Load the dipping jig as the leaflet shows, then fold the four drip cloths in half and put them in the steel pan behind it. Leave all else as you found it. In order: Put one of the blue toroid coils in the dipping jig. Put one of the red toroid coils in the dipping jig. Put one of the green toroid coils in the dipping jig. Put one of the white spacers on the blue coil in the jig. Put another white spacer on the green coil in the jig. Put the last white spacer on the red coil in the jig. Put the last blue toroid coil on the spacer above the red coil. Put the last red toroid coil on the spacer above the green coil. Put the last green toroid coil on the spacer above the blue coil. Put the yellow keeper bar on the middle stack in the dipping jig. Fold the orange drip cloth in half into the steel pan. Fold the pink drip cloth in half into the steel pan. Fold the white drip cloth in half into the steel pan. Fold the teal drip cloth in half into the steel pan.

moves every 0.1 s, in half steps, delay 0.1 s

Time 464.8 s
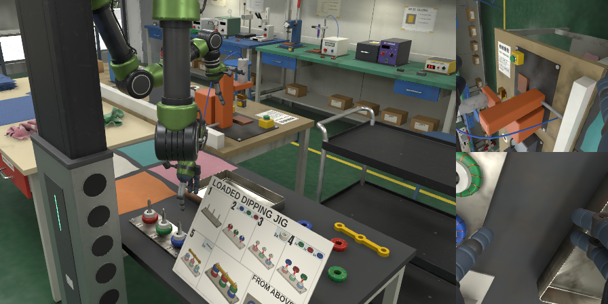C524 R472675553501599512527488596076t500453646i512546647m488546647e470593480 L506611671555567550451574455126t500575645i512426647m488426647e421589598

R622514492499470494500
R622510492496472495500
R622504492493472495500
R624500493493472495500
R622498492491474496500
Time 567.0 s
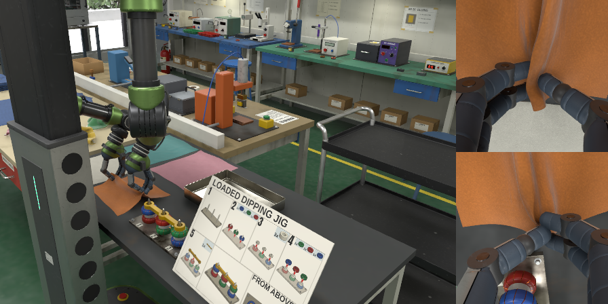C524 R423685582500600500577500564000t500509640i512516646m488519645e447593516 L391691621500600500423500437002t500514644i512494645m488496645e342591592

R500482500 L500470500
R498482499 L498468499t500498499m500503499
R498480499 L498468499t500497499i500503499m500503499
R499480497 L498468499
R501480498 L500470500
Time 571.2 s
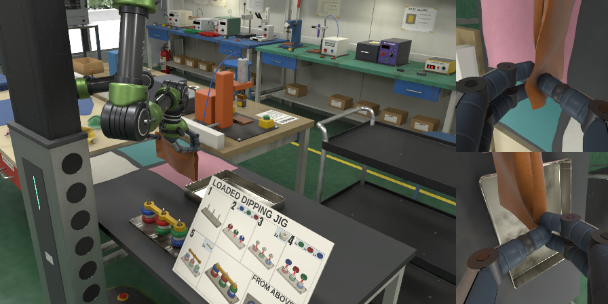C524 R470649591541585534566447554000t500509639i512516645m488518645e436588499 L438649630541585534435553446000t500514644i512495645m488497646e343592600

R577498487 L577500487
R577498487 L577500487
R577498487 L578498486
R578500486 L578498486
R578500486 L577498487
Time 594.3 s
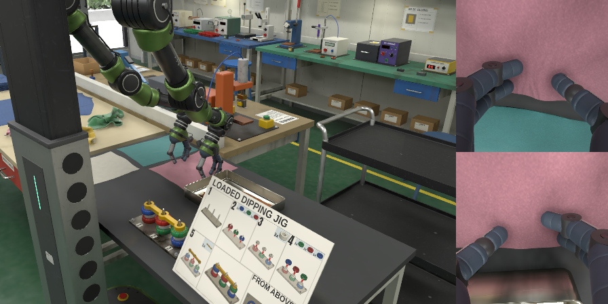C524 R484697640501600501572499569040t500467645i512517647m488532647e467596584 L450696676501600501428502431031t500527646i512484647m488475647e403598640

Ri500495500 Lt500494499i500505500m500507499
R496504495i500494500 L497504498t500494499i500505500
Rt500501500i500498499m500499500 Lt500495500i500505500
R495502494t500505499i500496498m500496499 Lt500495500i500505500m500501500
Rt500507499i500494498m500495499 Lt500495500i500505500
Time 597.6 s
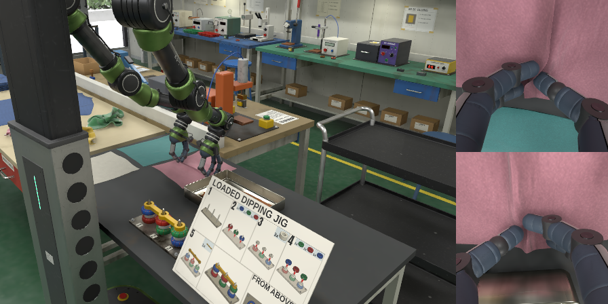C524 R485697641501600501572499569010t500483643i512500645m488521646e468595585 L450697676502600501428502431001t500510646i512498647m488485645e403599639

Ri500499500
hold
Rt500501500i500499500m500493499
Rt500502500i500498500 Lm500501500
Ri500498499m500492498 Lt500490496i500508497m500502500
R496502492t500502499i500498499
R496500492t500502499i500498499m500492498 L498500499
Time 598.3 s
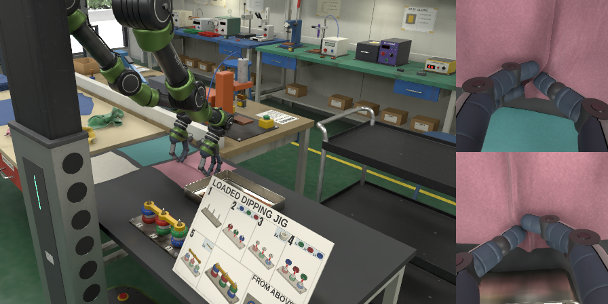C524 R484697641501600501572499569007t500485643i512498645m488520646e467596584 L450697676502600501428502431001t500510646i512498647m488486645e403599639

Rm500493499
R498500496
Rt500502500i500498500
hold
Ri500497499m500498500
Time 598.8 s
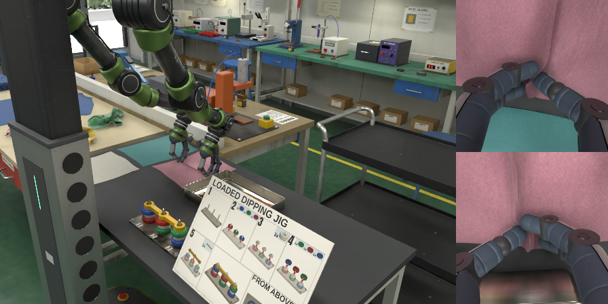C524 R484697640500600500572500569002t500486643i512498644m488513645e467596584 L450697676502600501428502431000t500510646i512498647m488487645e403599639

Rt500503500
Ri500496499m500497500
Rt500503499
Rt500503499
Rt500504499m500496499
hold
R498500496
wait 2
Rt500504499
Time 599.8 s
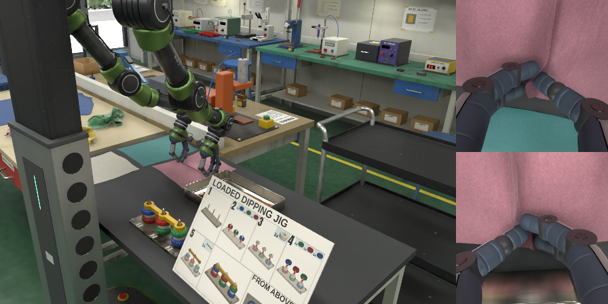C524 R484697640500600500572500569000t500488644i512497646m488509645e467596584 L450697676502600501428502431000t500510646i512498647m488487645e403599639

hold
Rm500499500
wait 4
R498498496 L498498499
R498496496 L498496499
R499494497 L498494499
R498492499 L498492499
R498490499m500499500 L498492499
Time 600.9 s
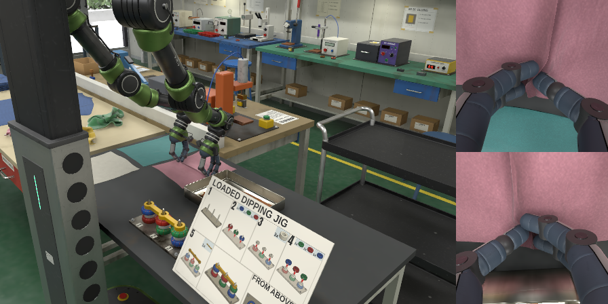C524 R484696640500600500572500569000t500488644i512498646m488508645e467596584 L450696677502600501428502431000t500509645i512498647m488487645e403599639

R498488499t500504499 L498490499
R498486496 L499488497
R499484497 L499484497
R499484497 L498484496
R499484497m500499500 L497484498
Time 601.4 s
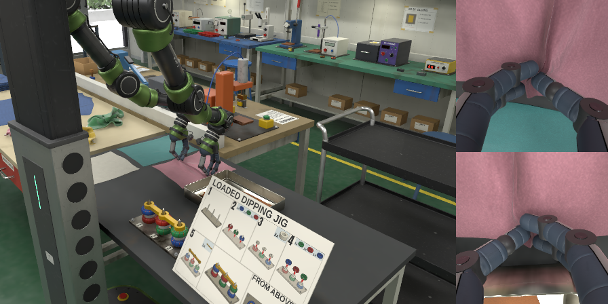C524 R484694640500600500572500569000t500490644i512497646m488507645e466598582 L450694677502600501428502431000t500508645i512497648m488487645e401600638

R499484497 L498484499
L498488499
Rt500501502i500503501m500499502
Ri500507501
Rt500502501m500498501
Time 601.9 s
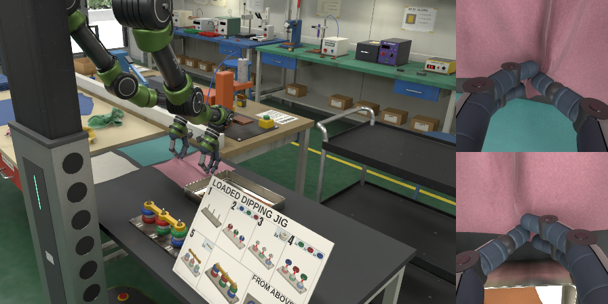C524 R484692640500600500572500569000t500489645i512499646m488507646e466599580 L449692677502600501428502431000t500508645i512497648m488487645e400601637

Rt500496500i500513500m500507500
Rt500487500i500519500m500516500
Rt500479500i500525500m500524500
Rt500479500i500523500m500522500
Rm500515500
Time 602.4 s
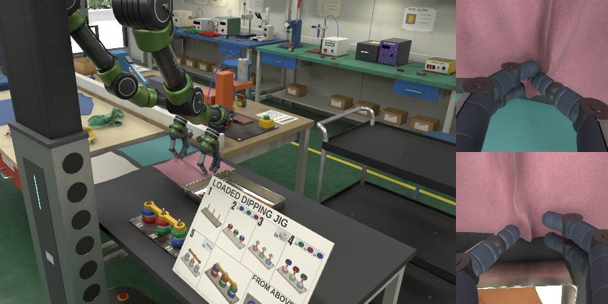C524 R484692640500600500572500569030t500475646i512522647m488523647e466599580 L449692677502600501428502431000t500508645i512497648m488487645e400601637

hold
hold
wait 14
R498500499
R500504500
R500508500
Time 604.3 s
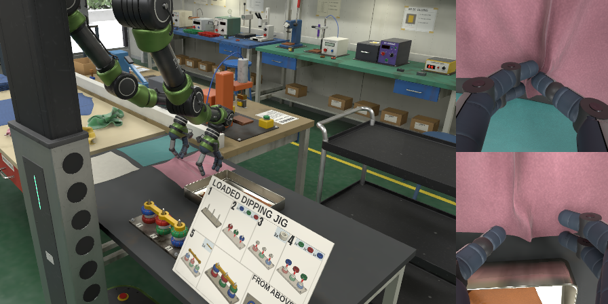C524 R484692640500600500572500569051t500465646i512534647m488533646e466599580 L450692677502600501428502431000t500508645i512497648m488487645e400601637

R502510501
R501510503
R502510504
R501508503
R500506500
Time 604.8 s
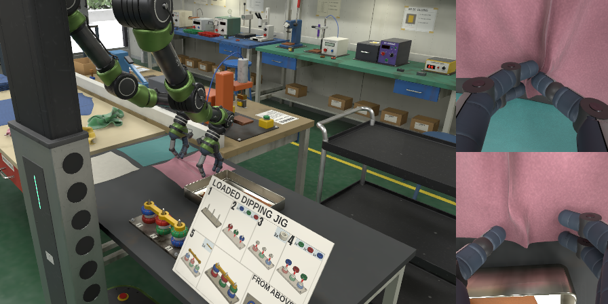C524 R485695641500600500572500569051t500465646i512534647m488534646e467597583 L450692677502600501428502431000t500508645i512497648m488487645e400601637

hold
R498500499
hold
hold
hold
hold
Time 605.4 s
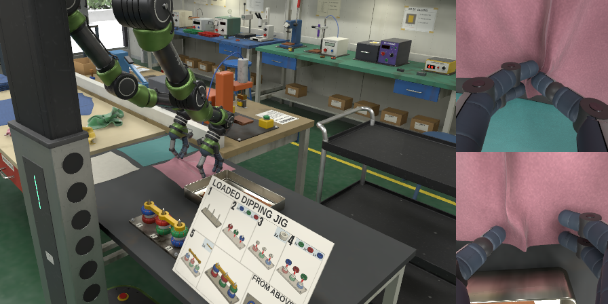C524 R485696642500600500572500569051t500465646i512534647m488534646e468595585 L449692677502600501428502431000t500508645i512497648m488487645e400601637

R499500497
hold
R499502497
R499502497
R498502496
R498502496
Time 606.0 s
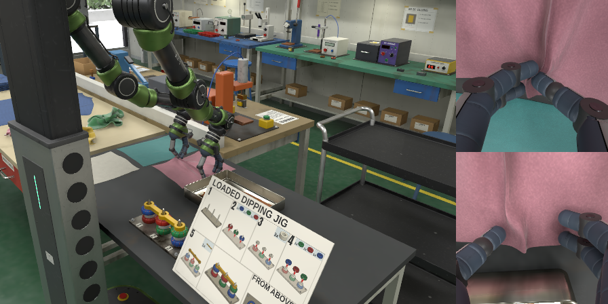C524 R485696642500600500572500569051t500465646i512534647m488534646e468595586 L449692677502600501428502431000t500508645i512497648m488487645e400601637

R498502499
R498502499
hold
hold
Rm500501501
